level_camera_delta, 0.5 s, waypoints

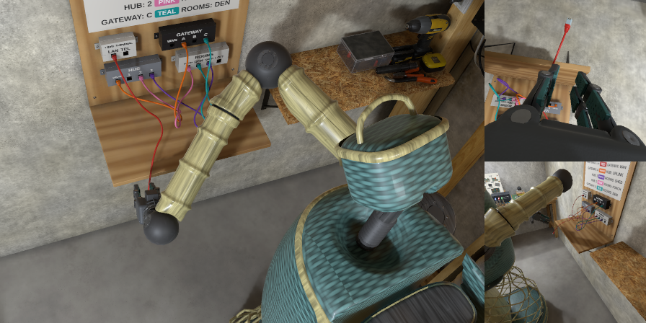R -122 1294 747, -27 60 75, -96 -10 -26, 32. Base. Camera 2260, 10 82 56, 99 -12 0

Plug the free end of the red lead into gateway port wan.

R533556481492508496500 B500500500
